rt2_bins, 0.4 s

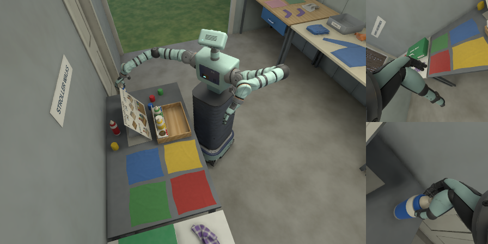R 508 -665 162, -1 0 -100, 87 -50 -1, 37, tips 13 10 104, 18 60 105, 4 59 105. L 415 379 398, 0 0 -100, -100 0 0, 81, tips 13 10 103, 18 -89 104, 3 -90 105. Base. Camera 1166 745 1356, -45 -46 -77, -65 76 -7

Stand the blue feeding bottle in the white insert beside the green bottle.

0 96 152 149 127 126 126 186 128 128 128 128 128 128 128 128 128 128 128 128 128 128 128 0 128 128 128 128 128 128 128 128 128 128 128 128
